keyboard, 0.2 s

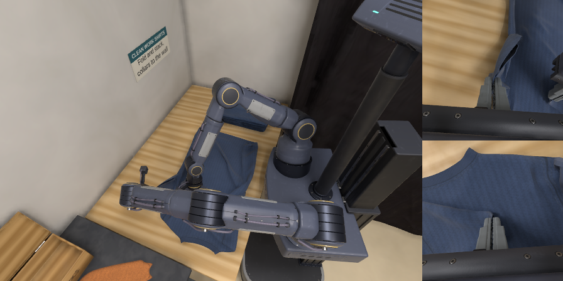R -121 936 458, -9 94 -32, -84 10 54, 2. L -274 853 493, 11 83 54, 98 0 -19, 3. Base. Camera 980, -3 74 67, 100 5 0

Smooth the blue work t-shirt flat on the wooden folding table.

R> a5 f6 w2 l1 x2 L> x3
